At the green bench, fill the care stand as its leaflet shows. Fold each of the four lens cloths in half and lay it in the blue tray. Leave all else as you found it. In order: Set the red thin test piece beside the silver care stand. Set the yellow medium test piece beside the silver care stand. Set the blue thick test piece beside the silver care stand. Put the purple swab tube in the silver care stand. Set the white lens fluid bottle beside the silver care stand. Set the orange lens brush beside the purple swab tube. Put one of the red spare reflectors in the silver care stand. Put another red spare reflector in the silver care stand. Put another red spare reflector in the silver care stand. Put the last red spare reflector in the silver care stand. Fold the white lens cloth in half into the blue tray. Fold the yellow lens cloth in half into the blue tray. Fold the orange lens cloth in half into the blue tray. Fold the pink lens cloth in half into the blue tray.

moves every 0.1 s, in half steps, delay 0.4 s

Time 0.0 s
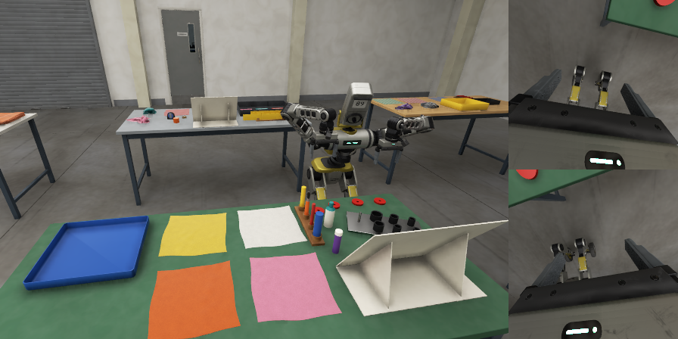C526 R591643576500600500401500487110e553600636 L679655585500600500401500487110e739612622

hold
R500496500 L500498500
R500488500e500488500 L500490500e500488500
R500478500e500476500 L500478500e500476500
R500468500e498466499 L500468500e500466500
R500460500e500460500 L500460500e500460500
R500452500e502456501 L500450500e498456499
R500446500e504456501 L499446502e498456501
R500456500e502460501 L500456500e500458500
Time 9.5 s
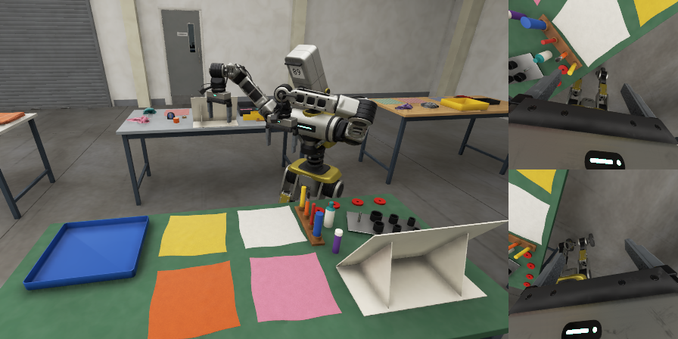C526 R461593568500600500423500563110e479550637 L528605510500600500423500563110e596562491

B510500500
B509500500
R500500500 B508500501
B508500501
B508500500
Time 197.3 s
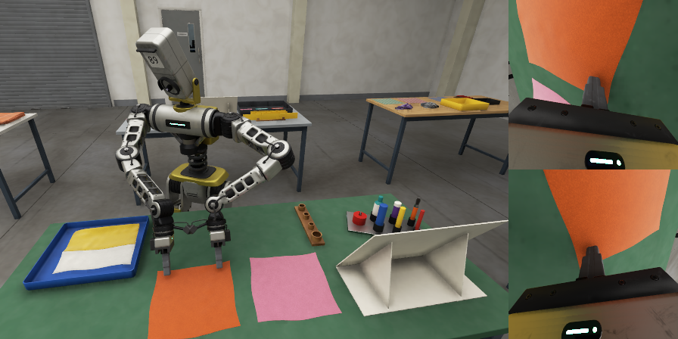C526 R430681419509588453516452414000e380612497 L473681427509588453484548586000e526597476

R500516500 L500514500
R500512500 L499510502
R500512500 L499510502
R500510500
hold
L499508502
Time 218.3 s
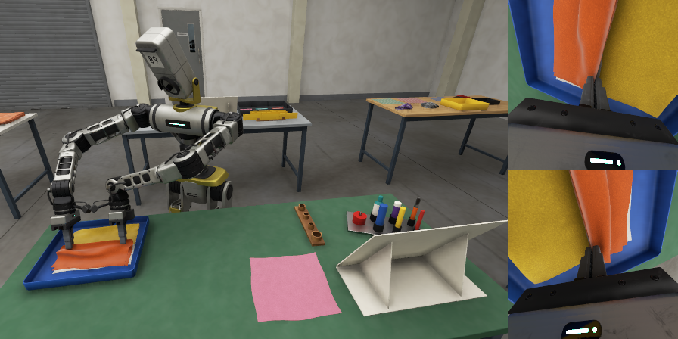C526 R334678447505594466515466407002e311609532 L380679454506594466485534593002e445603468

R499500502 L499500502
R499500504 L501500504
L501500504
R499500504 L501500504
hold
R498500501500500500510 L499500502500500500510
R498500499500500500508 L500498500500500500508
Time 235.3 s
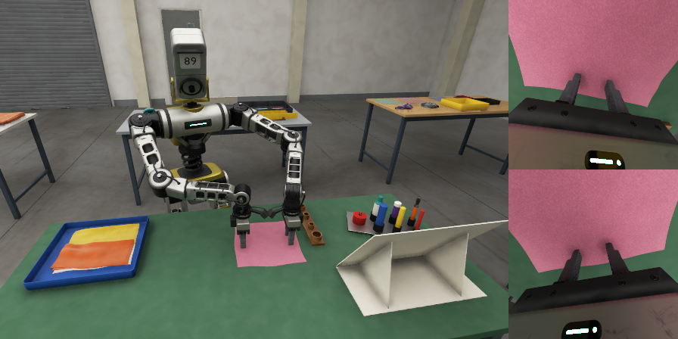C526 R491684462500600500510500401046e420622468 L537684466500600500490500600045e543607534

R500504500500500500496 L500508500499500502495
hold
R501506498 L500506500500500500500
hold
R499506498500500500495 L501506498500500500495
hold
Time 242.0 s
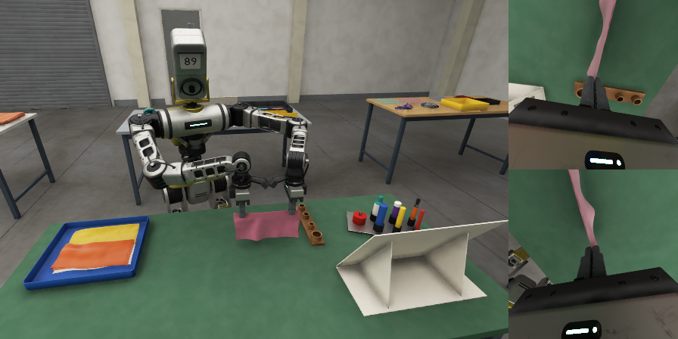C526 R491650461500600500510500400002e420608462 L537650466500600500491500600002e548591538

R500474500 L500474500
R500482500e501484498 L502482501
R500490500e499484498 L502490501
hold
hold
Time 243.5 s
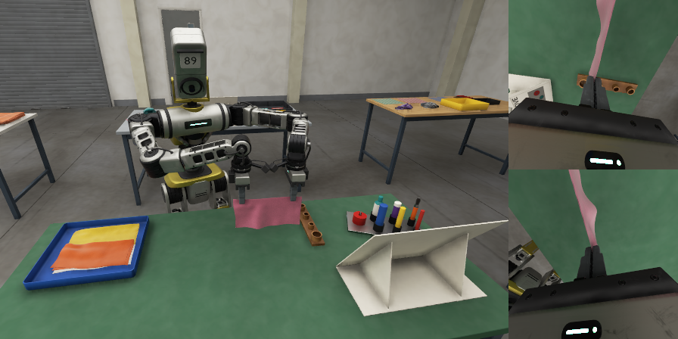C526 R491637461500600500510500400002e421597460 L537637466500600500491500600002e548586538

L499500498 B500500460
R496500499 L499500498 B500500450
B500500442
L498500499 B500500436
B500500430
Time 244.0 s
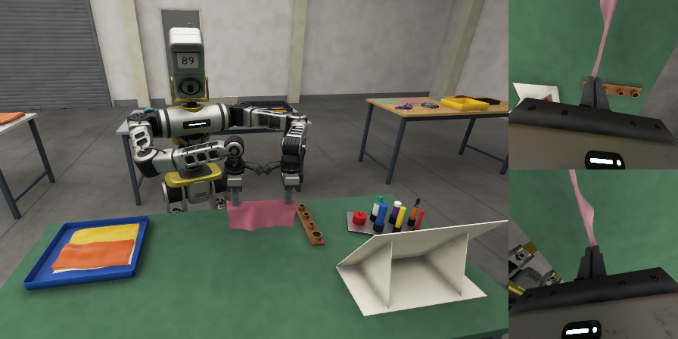C526 R482637456500600500501500400002e412597461 L529637457500600500499500600002e545586527

B500500426
R498500499 B500500424
B500500424
L500500500 B500500425
B500500427
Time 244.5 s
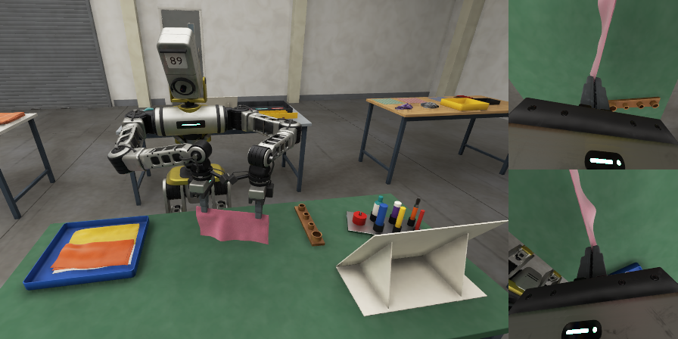C526 R453637447500600500475500403002e386598469 L498637435500600500525500597002e532586499

B500500431
B500500437
B500500445
B500500453
R502500501 L502500499 B500500463
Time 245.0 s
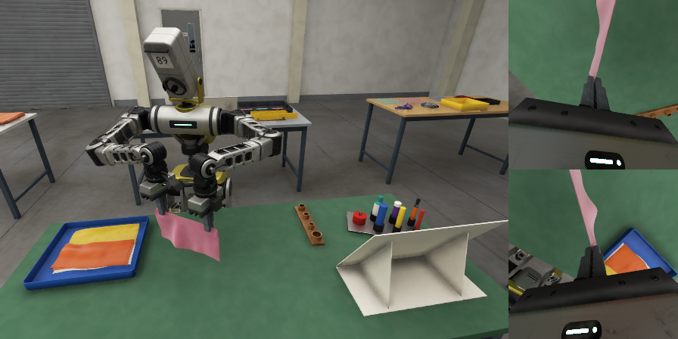C526 R419637445500600500449501414002e361598485 L459637421500600500551500586002e510586472

B500500473
L504500499 B500500483
R502500499
hold
hold
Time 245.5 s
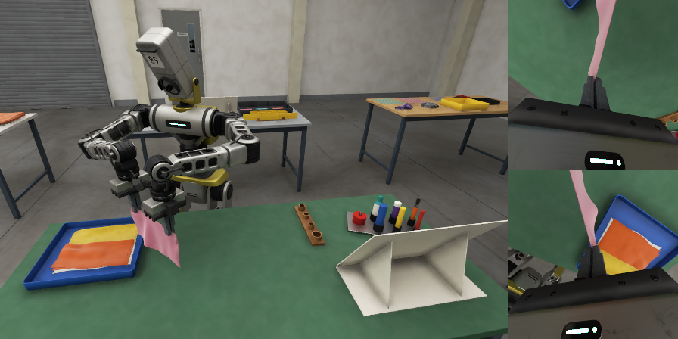C526 R400637448501600500435501424002e350598497 L435637418500600500565500576002e494586460

hold
hold
R500500500
hold
hold
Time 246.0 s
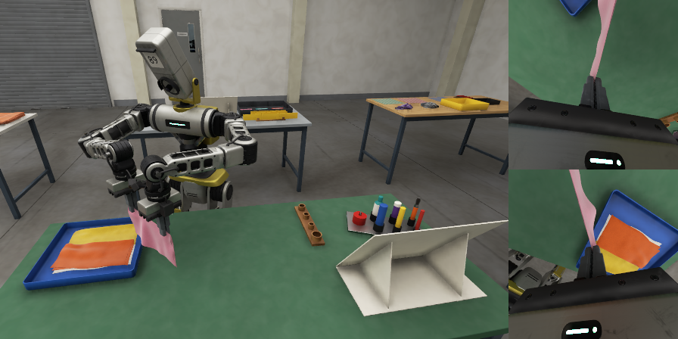C526 R399637448500600500434500424002e349598498 L434637418500600500566500575002e493586459

hold
hold
hold
hold
hold
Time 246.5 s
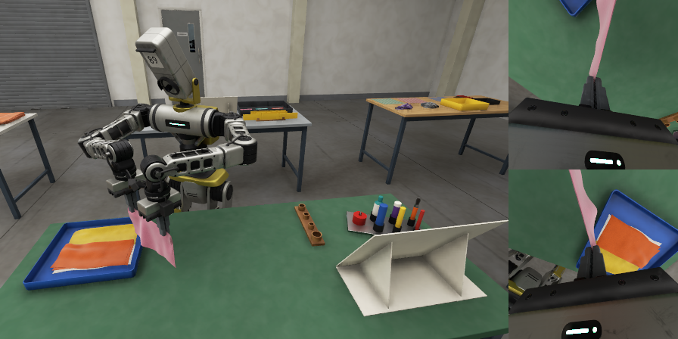C526 R399637448500600500434500424002e349598498 L434637418500600500566500575002e493586459

hold
R498500499 L499500502
R485500500499496502500 L492500506499496502500
R471500500497490503500 L482500512498490501500
R454498500495484503500 L470500519495484503500
R440498498495480503500 L460498524495480505500
R434500499495478505500 L455498529495476505500
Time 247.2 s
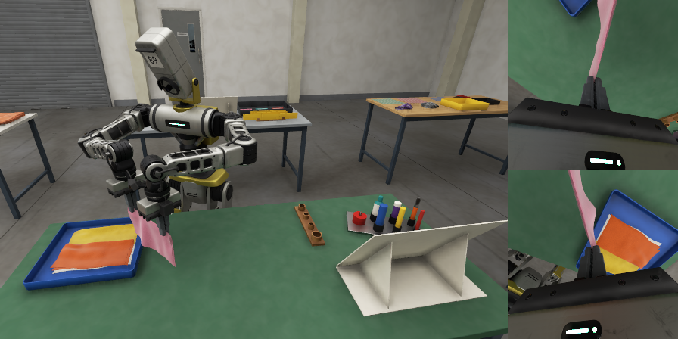C526 R398638448500600500435500424002e349597498 L433637418499600500565501576002e493586459

R432500498492476506500 L452500531493476504500
R432500498493474504500 L450500532493476504500
R432498498493474504500 L449498534493474504500
R431498496491476504500 L447498533493474504500e470494496
R431498496491476504500 L447500533491474502500e463490498
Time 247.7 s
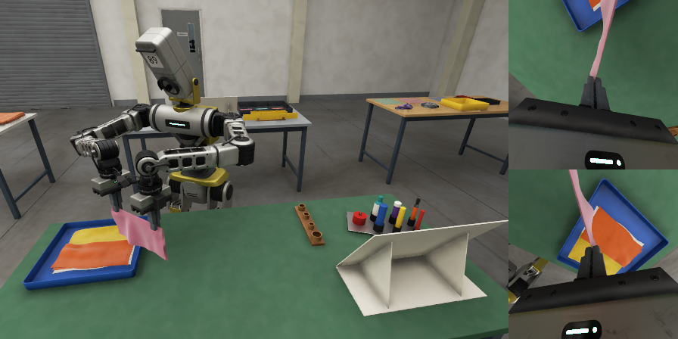C526 R382637448497600494452493413002e337597504 L423637425497600494548507587002e490587459

R433500496493474502500e458496532 L445500535491474502500
R435500497493474502500 L445498535491476502500
R437496495491476502500 L445496535491476502500
R439500496491476502500 L445502537493474502500
R439498494491476502500 L444500532491474502500
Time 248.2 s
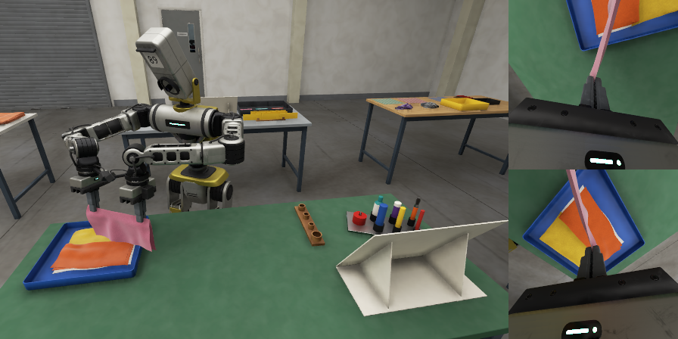C526 R363637447496599486475485404002e324597513 L408637435497599485525516595002e480585458

R441500495491476502500 L444498532492476500500
R443500495492476500500 L443498534492478500500
R445500496492478500500 L446500533492478500500
R452502495492480500500 L451502528494480500500
R459506497494482500500 L458506524494482500500
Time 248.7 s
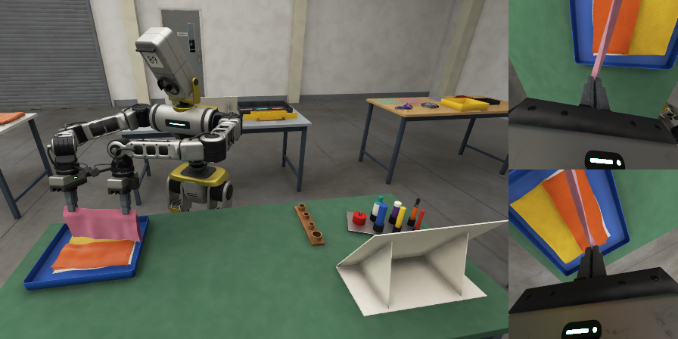C526 R346637446499597477498477403002e315597522 L392637445500597476502524597002e464584459

R476514498496490499500 L473514516496490501500
R490518499498496499500 L490520508
R498514499 L498514501500498500500
hold
L500500500
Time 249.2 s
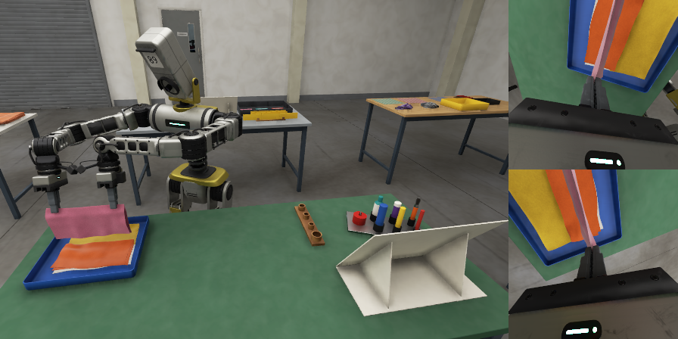C526 R334638445505596471514471405002e311598529 L380638452505596471486530594002e450584464

hold
hold
hold
hold
hold
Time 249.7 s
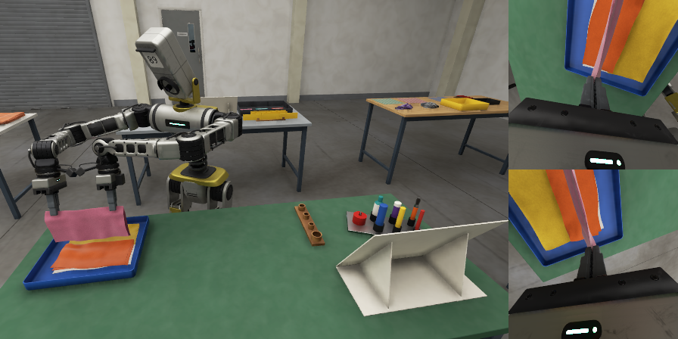C526 R334640445504596471515470406002e311599529 L380640452505595471485530594002e449585464

hold
hold
hold
hold
hold
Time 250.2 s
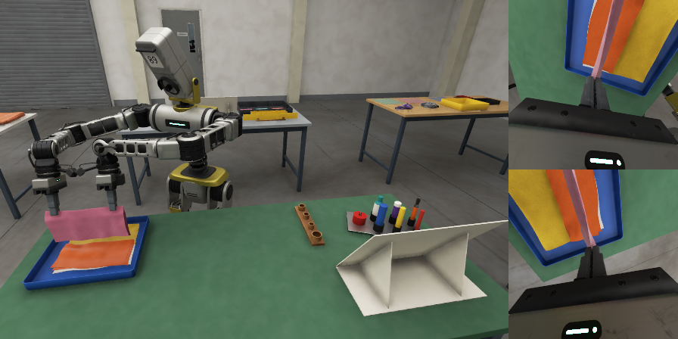C526 R334640445504596471515470406002e311599529 L380640452505596471485530594002e449585464

R500506500 L500506500
R500512500 L500514500
R499520502 L499520502
R499526502 L499524502
R499528502 L499528502
R499530504 L499530504
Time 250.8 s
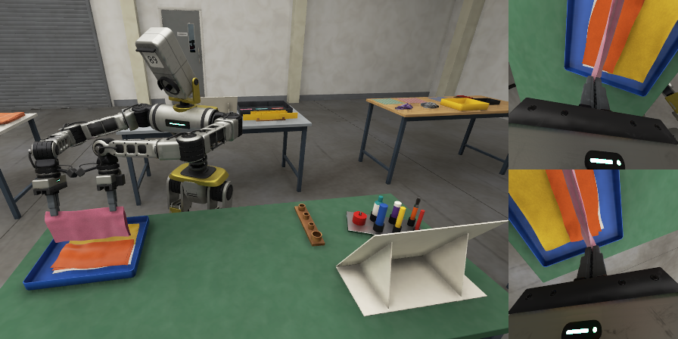C526 R334641445505596471515470406002e311600529 L380641452505596471485530594002e449586464

R498528508 L500528508
R498526514 L499526512
R498522516 L498524516e495508503
R497522520 L497522520e495506503
R496522522 L496520522e491506504
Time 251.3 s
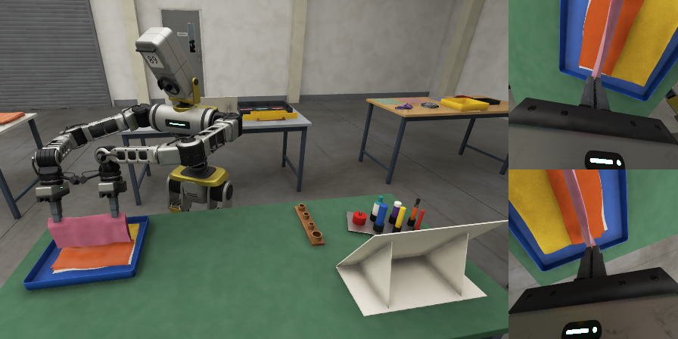C526 R334648445504596471515471406002e311602530 L380648453505596471485530594002e449590464

R497522520 L496520522
R497520520 L496520522
R496520522 L498522522
R496520522 L497522520
R496522522 L497520520
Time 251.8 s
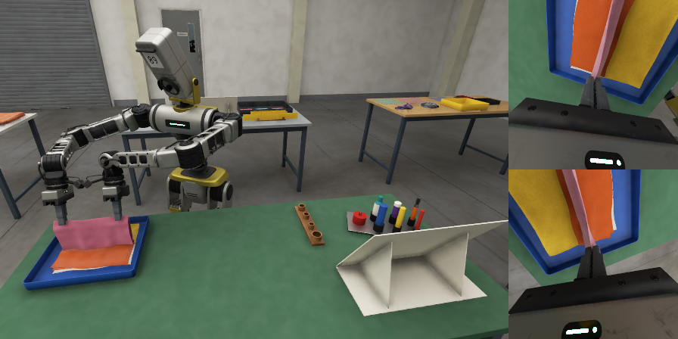C526 R333655451504595471515470406002e309605535 L379654458505595471485530594002e447592465

R497522520 L496520522
R497522520e493500519 L496522522
R497522520e493498517 L497522520
R497522520 L497522520
R497522520 L497522520
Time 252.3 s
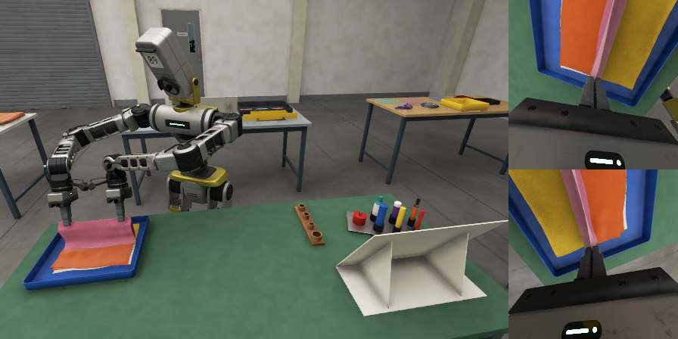C526 R332660456504596471515470406002e307607540 L378660464505595471485530594002e445596466

R497522520 L497522520
R497522520 L497522518
R497524520 L497524518
R497522520 L497522520
R497522518 L497522520
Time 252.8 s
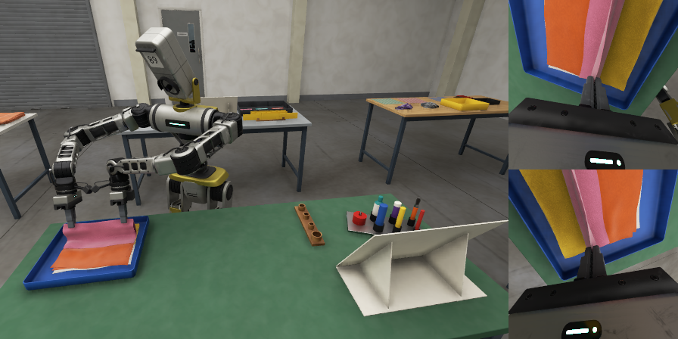C526 R331667462504596471515470406002e305608545 L377667469505596471485530594002e443599468

R497522518 L497524520
R495522519 L497522518
R497522518 L497520518
R498518514 L498518516
R499514512 L499514510
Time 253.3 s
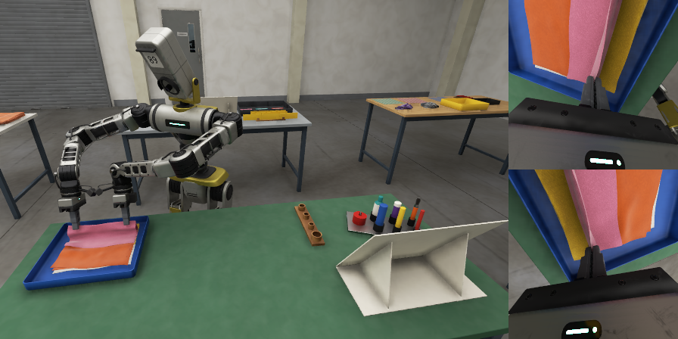C526 R330674468504596471515470406002e304609551 L376674475505595471485530594002e440604470

R497510510 L500510506
hold
L499500502
hold
hold
